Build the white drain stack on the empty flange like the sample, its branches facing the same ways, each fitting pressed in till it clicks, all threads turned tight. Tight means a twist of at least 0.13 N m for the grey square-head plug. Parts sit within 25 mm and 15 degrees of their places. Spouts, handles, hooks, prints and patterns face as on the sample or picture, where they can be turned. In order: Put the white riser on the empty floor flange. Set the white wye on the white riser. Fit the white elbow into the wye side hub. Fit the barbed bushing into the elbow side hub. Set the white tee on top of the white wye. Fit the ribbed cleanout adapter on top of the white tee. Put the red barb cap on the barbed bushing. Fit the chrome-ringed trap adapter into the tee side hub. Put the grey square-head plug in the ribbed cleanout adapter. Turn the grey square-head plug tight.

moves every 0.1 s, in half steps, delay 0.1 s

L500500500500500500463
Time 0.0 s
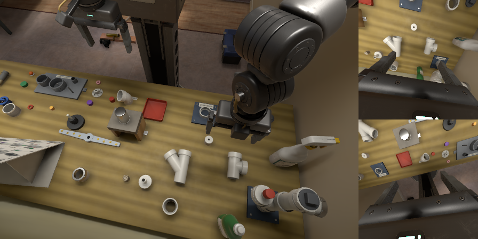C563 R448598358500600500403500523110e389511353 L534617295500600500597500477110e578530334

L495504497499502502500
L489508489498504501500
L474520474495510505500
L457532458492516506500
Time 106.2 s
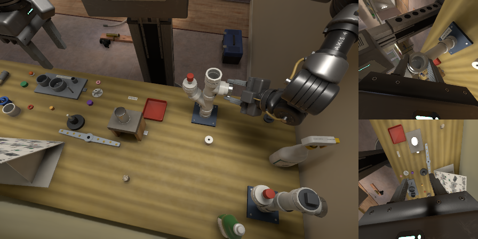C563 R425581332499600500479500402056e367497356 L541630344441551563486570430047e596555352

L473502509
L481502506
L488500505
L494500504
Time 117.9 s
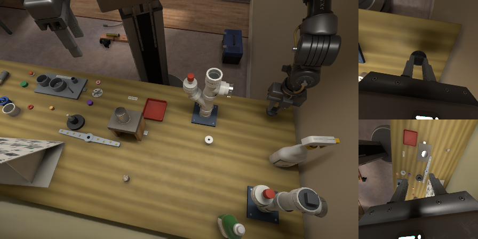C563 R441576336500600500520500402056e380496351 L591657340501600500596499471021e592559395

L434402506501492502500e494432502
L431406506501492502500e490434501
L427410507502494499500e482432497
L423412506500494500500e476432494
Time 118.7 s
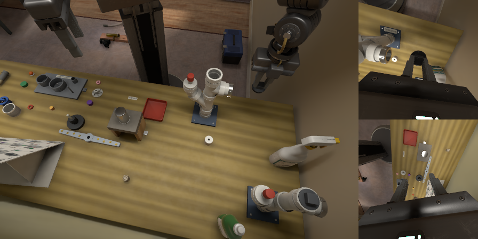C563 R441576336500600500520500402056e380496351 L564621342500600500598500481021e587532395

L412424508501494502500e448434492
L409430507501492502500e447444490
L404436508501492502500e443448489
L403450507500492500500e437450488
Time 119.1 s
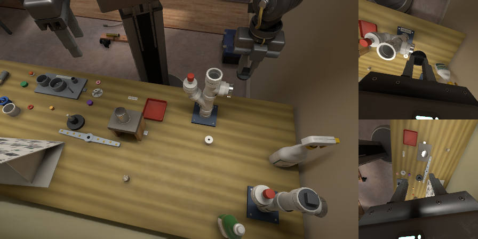C563 R440576336500600500520500402056e380496351 L546606343500600500599500486021e577519394

L413478506500494500500e446470483
L429506506500494500500
L457522505
L483526502
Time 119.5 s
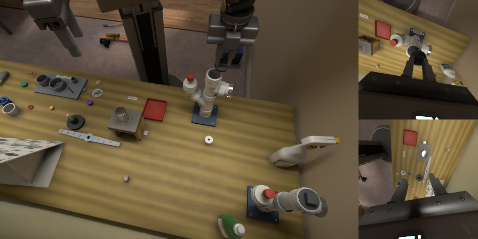C563 R440576336500600500520500402056e380496351 L529601345501600500600499490021e567513391

L498518501501498502500
L500508500
hold
hold
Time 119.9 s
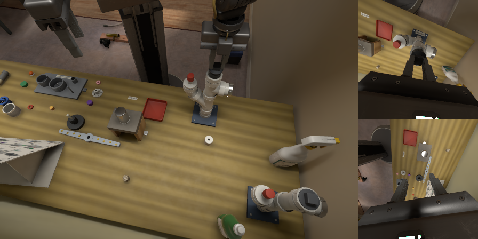C563 R441576336500600500520500402056e380496351 L527604345500600501600500492021e566516389

L500500500
hold
hold
hold
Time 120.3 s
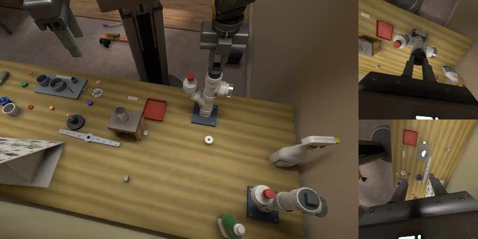C563 R440576336500600500520500402056e380496351 L527604345500600501600500492021e566516389

L501506502497500500500
L501512502496500501500
L501518502
L500518500
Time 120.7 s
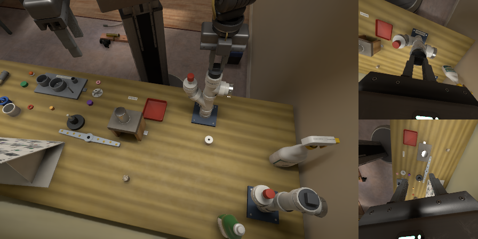C563 R440576336500600500520500402056e380496351 L527605345500600500600500492021e567517389

L500518500
L500514500
L500510500
L500504500
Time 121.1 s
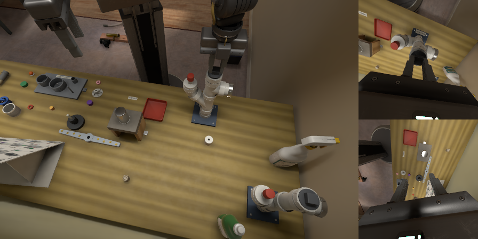C563 R441576336500600500520500402056e380496351 L527609345499600499600500492021e568519388

hold
hold
hold
L500500500
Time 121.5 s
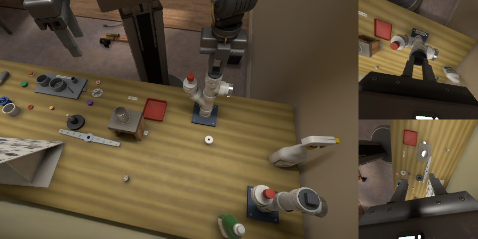C563 R441576336500600500520500402056e380496351 L527609345500600499600500492021e568519388

hold
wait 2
L500502500500544500507
L500504500500588500500
L500504500499616498500e491482505
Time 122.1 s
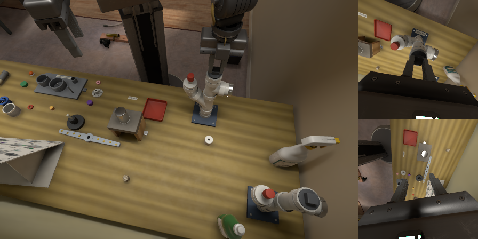C563 R441576336500600500520500402056e380496351 L527609345500600499599500484021e568519388

L500504500499618498500
L500504500499620498500
L502504499499618498500e485480505
L502504499499618498500
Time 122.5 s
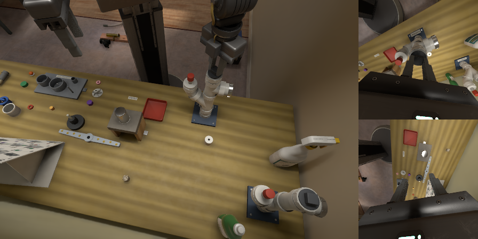C563 R440576336500600500520500402056e380496351 L527609345500600499558500419021e566515389

L500504500499620498500
L500504500499620498500e483480504
L502504499499620498500
L502504499499618498500
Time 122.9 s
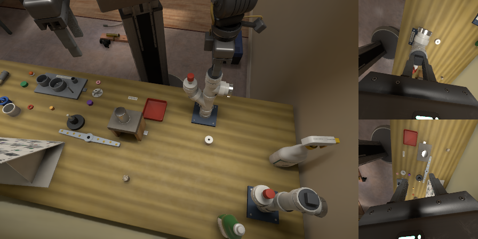C563 R440576336500600500520500402056e380496351 L527609345499600499492499400021e563511390

L500504500499618498500e493494501
L500504500499618498500
L502504499499620498500e500500500
L502504499499620498500
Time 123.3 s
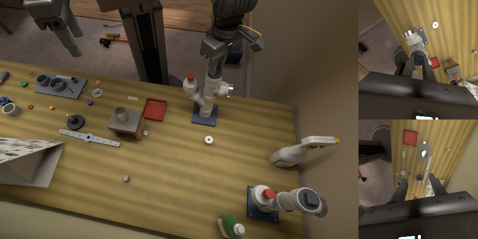C563 R440576336500600500520500402056e380496351 L527609345499600499418499443022e561509390

L502504499497620500500
L500504500497620500500e502504499
L500504500499620498500
L500504500499620498500e505508496
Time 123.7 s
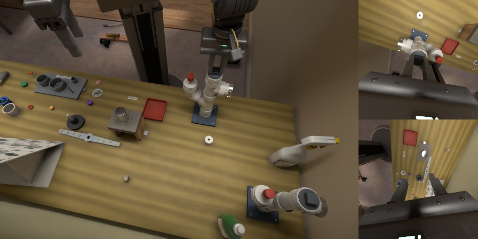C563 R440576336500600500520500402056e380496351 L527609345499600499402499520022e560508391

L502504499499618498500
L502504499499618498500e502502499
L500504500499618498500e503506497
L500504500499618498500
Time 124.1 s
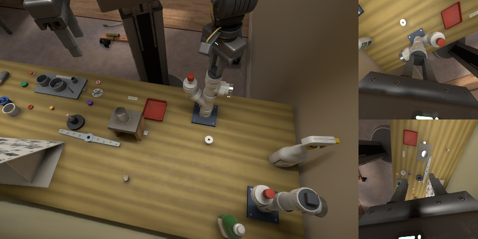C563 R440576336500600500520500402056e380496351 L527609345500600499446500584022e560508390

L502504499499618498500e504504499
L500504500499618498500
L500504500499620498500
L500504500499620498500
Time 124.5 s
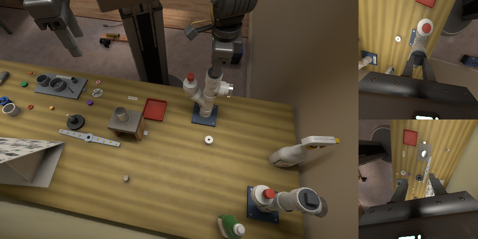C563 R440576336500600500520500402056e380496351 L527609345500600499522501598022e561509390

L500504500499612498500
L500504500499574498500
L502504499500534500500
hold
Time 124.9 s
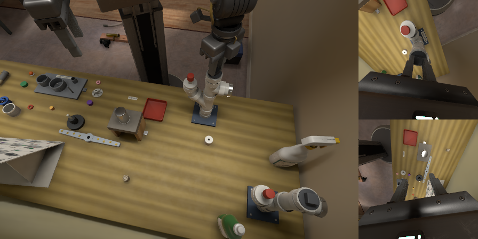C563 R440576336500600500520500402056e380496351 L527609345500600499580501560022e558506391

hold
hold
L500500500
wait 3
L500500500500500500515
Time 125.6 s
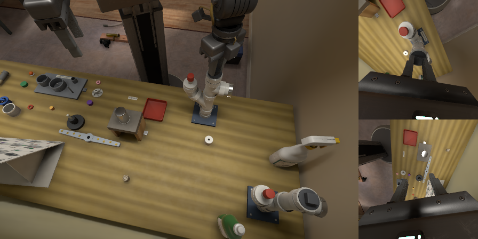C563 R440576336500600500520500402056e380496351 L527609345499600499582501557021e558506391

hold
hold
hold
L500500500500494500500
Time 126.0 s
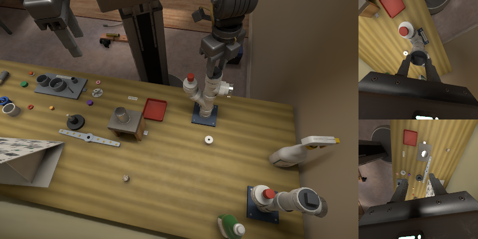C563 R440576336500600500520500402056e380496351 L527609345499600500582501557036e558506391

L501500502500478500500
L501500502500452500500
L500500500500418500500
L500500500500392500500
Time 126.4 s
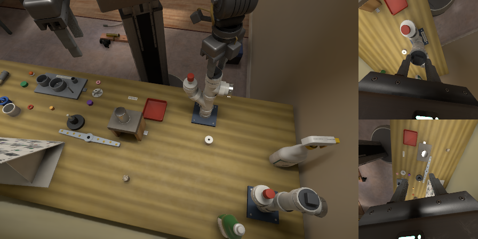C563 R440576336500600500520500402056e380496351 L527609345499600499573501569036e559507391

L500500500500382500500
L500500500498378501500
L500500500500378503500e516518497
L500500500501376502500
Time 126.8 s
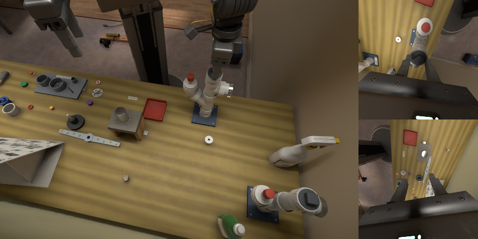C563 R441576336500600500520500402056e380496351 L527609345500600499505501600036e563511390

L498500501501376502500
L498500501500378500500
L500500500500378500500
L500500500501378502500e512518495
